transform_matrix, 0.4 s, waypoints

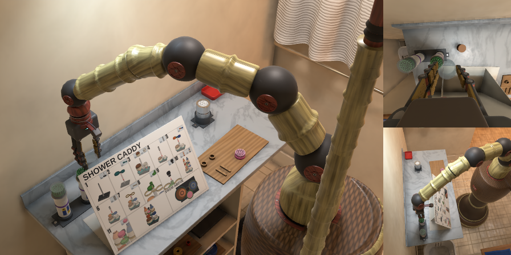R 755 70 199, -1 -1 -100, -26 -96 2, 49. Base. Camera -72 898 1370, 35 -65 -68, -88 -48 1
matrix: 0.964 -0.264 -0.011 0.755 -0.264 -0.964 -0.013 0.070 -0.007 0.016 -1.000 0.199; gripper: 0.049
base: 0.000 0.000 0.000

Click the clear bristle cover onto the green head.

matrix: 0.965 -0.264 -0.005 0.771 -0.264 -0.965 -0.009 0.106 -0.003 0.010 -1.000 0.194; gripper: 0.044
